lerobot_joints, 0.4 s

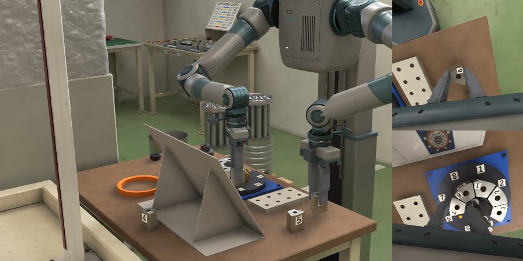R joints 57 5 -85 93 -123 93 108, 485 91 66, -1 0 -100, -39 -92 1, 45. L joints 64 70 -100 121 -118 66 -130, 417 398 65, 0 0 -100, 14 99 0, 38. Torso joints 886. Base. Camera 1532 1497 725, -51 -81 -28, -84 54 -3
{"right_j1.pos": 56.6, "right_j2.pos": 5.2, "right_j3.pos": -85.0, "right_j4.pos": 93.4, "right_j5.pos": -123.1, "right_j6.pos": 93.2, "right_j7.pos": 108.5, "right_grip.pos": 35, "left_j1.pos": 63.8, "left_j2.pos": 70.1, "left_j3.pos": -100.2, "left_j4.pos": 120.7, "left_j5.pos": -117.7, "left_j6.pos": 65.9, "left_j7.pos": -130.5, "left_grip.pos": 29, "t1.pos": 885.6, "forward.pos": 0.0, "left.pos": 0.0, "turn_left.pos": 0.0}

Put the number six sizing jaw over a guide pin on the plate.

{"right_j1.pos": 58.8, "right_j2.pos": 5.5, "right_j3.pos": -83.2, "right_j4.pos": 95.6, "right_j5.pos": -120.6, "right_j6.pos": 95.9, "right_j7.pos": 109.3, "right_grip.pos": 35, "left_j1.pos": 69.8, "left_j2.pos": 62.9, "left_j3.pos": -97.3, "left_j4.pos": 130.3, "left_j5.pos": -114.1, "left_j6.pos": 77.3, "left_j7.pos": -108.4, "left_grip.pos": 21, "t1.pos": 883.8, "forward.pos": 0.0, "left.pos": 0.0, "turn_left.pos": 0.0}
